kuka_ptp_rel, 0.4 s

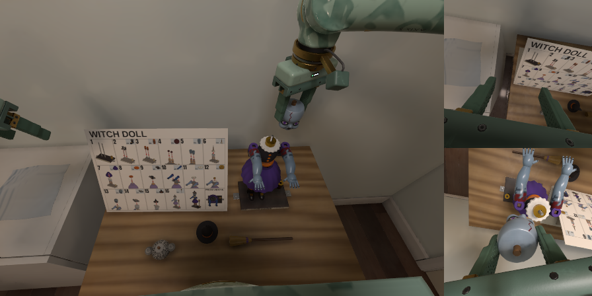R joints 114 39 -107 102 135 -99 67, 464 -185 373, -1 0 -100, -39 92 0, 55. L joints 55 83 -40 121 113 -101 -118, 425 395 374, 34 -4 -94, -9 -100 1, 68. Torso joints 392. Base. Head -3 52. Camera 123 -4 682, 61 -4 -79, -6 -100 0

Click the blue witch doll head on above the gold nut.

R: PTP_REL {A1 -0.44, A2 -5.62, A3 1.68, A4 -0.77, A5 0.62, A6 0.41, A7 -0.89}
R: GRIP(44.6)
L: PTP_REL {A1 0.02, A2 -0.02, A3 0.00, A4 0.03, A5 0.01, A6 -0.05, A7 0.06}
